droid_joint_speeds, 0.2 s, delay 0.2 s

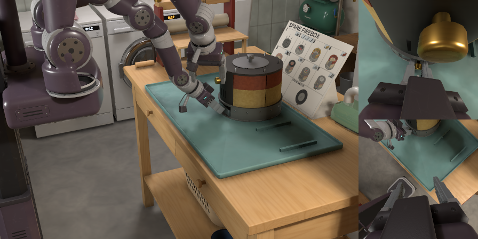R joints -2 3 54 88 49 28 -95, 463 -95 294, 25 36 -90, 82 -57 0, 78. L joints 1 71 45 43 -2 -23 1, 629 197 35, 70 0 -71, 0 -100 -1, 21. Torso joints 917. Base. Camera -39 -1268 792, 29 85 -45, 94 -34 -4

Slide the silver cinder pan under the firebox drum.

[0.00, -0.02, 0.01, 0.01, 0.01, 0.00, -0.01, 0.18, 0.00, -0.01, 0.01, 0.01, 0.00, -0.01, 0.00, 0.30, 0.000, 0.000, 0.000, 0.00]
